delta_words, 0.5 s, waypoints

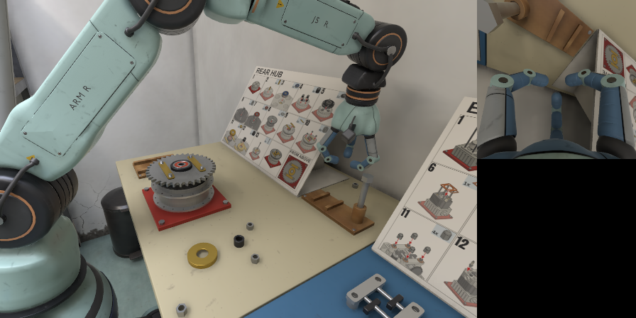R 249 251 526, 5 98 17, -51 -12 85, 29, tips 0 -22 133, 20 12 133, -19 11 132. Base. Camera 345, 0 42 91, 100 -1 0

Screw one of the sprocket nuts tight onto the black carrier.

R right 60 down 47 away 40 tipaway 1 ccw 27 tipright 5t500501500i500500500m500500500 B500500500
